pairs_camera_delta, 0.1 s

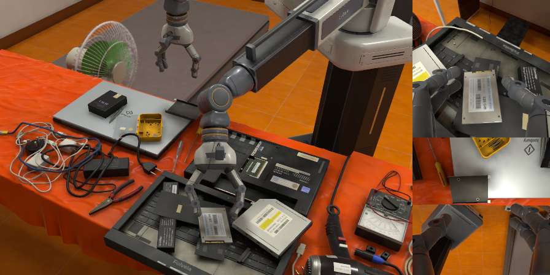R -83 -204 1280, -2 78 62, -91 -27 32, 87, tips 0 -53 145, 12 51 147, -12 51 147. L 21 157 931, 1 99 -15, -100 0 -6, 61, tips 0 40 145, 12 -38 146, -12 -38 146. Camera 1497, 2 -79 -61

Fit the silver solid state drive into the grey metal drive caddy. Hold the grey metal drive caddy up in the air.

R: position x=+1 y=+7 z=+3 rotation rx=+0.2 ry=+6.9 rz=+5.8 grip=+1 thumb thumb_x=+0 thumb_y=+0 thumb_z=+0 index index_x=+0 index_y=+0 index_z=+0 middle middle_x=+0 middle_y=+0 middle_z=+0 | L: position x=+0 y=+0 z=+0 grip=+1 thumb thumb_x=+0 thumb_y=+1 thumb_z=+0 index index_x=+0 index_y=-1 index_z=+0 middle middle_x=+0 middle_y=-1 middle_z=+0
